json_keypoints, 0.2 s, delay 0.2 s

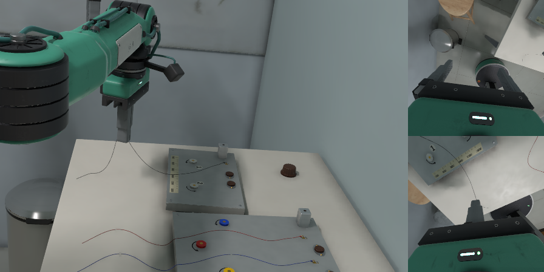R 632 96 92, 0 0 -100, -47 -89 0, 0. L 586 383 229, 0 0 -100, 0 -100 0, 110. Camera 516 -804 513, 26 87 -41, 97 -24 11
{"right": {"points": [632.4, 96.0, 212.5, 636.7, 105.1, 92.5, 627.4, 87.4, 92.5]}, "left": {"points": [586.4, 383.2, 349.1, 586.1, 318.0, 229.2, 586.1, 448.0, 229.0]}}

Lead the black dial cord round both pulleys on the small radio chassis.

{"right": {"points": [617.8, 90.2, 237.1, 620.3, 100.2, 117.1, 615.2, 80.1, 117.1]}, "left": {"points": [585.8, 382.6, 348.6, 585.6, 317.6, 228.6, 585.6, 447.6, 228.5]}}
